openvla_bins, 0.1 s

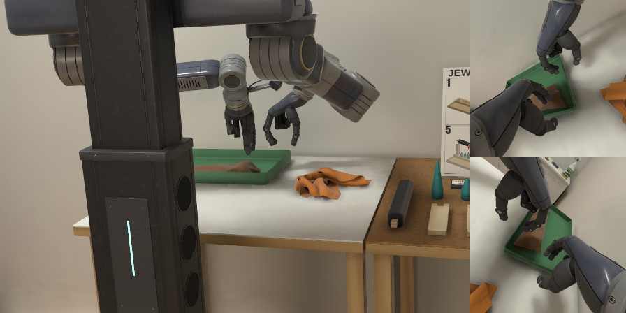R 133 -43 1838, 7 97 24, -90 -5 44, 44, tips 15 18 124, 23 77 125, 6 76 125, -10 40 66, -21 39 60. L 37 -23 1760, 9 98 19, -7 20 -98, 39, tips 15 -20 124, 24 -74 125, 6 -74 125, -10 -40 66, -21 -39 59. Base. Camera 1281, -7 -97 -24

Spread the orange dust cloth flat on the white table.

130 134 129 128 128 128 116 128 128 128 128 128 128 128 128 128 128 128 128 128 128 128 138 130 121 130 124 128 103 128 128 128 128 128 128 128 128 128 128 128 128 128 128 128 128 128 128
